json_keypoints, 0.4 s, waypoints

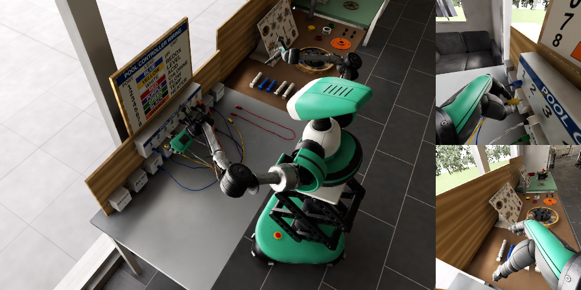R 495 -399 263, 70 1 -71, 1 -100 0, 96, tips 15 -12 123, 21 106 124, 4 106 125, -13 107 122, -28 104 102. L 634 344 204, 60 0 -80, 2 -100 1, 2, tips 15 -34 125, 16 -58 126, 7 -45 63, -10 -42 56, -22 -42 51. Base. Camera -14 975 1353, 32 -52 -79, -85 -53 0
{"right": {"points": [410.2, -400.1, 348.6, 494.4, -341.3, 263.6, 495.0, -457.3, 263.2], "thumb": [15.0, -12.1, 123.0], "index": [21.1, 105.7, 124.2], "middle": [4.0, 106.4, 125.3], "ring": [-12.5, 106.8, 121.6], "little": [-28.2, 104.4, 102.2]}, "left": {"points": [561.4, 344.0, 299.8, 633.8, 333.5, 204.0, 633.3, 355.5, 203.8], "thumb": [15.1, -34.4, 124.6], "index": [15.8, -57.8, 125.5], "middle": [6.8, -45.1, 62.7], "ring": [-10.4, -42.4, 56.0], "little": [-22.0, -42.1, 50.9]}, "base": [0.0, 0.0, 0.000]}

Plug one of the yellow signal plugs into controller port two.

{"right": {"points": [410.1, -400.1, 348.7, 494.3, -341.4, 263.7, 494.9, -457.4, 263.3], "thumb": [14.9, -12.0, 123.1], "index": [21.1, 105.6, 124.3], "middle": [3.9, 106.3, 125.3], "ring": [-12.6, 106.7, 121.6], "little": [-28.2, 104.3, 102.2]}, "left": {"points": [565.8, 344.3, 305.2, 640.3, 335.4, 210.9, 640.0, 355.5, 211.0], "thumb": [17.1, -52.0, 118.6], "index": [18.7, -40.9, 119.0], "middle": [6.7, -45.0, 62.5], "ring": [-10.6, -42.7, 55.9], "little": [-21.6, -42.1, 50.7]}, "base": [0.2, 0.0, 0.000]}
